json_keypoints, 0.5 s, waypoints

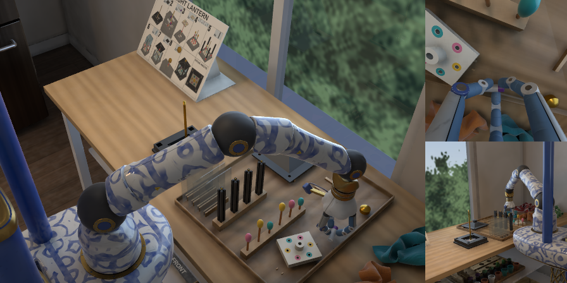R 586 -257 42, 0 1 -100, 99 -14 0, 15, tips 0 -14 146, 12 6 146, -16 9 147. Base. Camera -173 -707 1135, 45 58 -68, 79 -61 0
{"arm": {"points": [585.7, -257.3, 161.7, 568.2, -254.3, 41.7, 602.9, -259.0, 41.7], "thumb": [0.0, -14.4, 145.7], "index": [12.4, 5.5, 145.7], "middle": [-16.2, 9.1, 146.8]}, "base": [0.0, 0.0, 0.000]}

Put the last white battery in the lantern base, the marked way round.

{"arm": {"points": [603.8, -228.7, 163.5, 593.6, -226.7, 43.5, 613.7, -229.5, 43.4], "thumb": [0.0, -12.6, 144.9], "index": [9.6, 5.4, 144.8], "middle": [-10.8, 6.3, 144.0]}, "base": [0.0, -0.1, 0.000]}
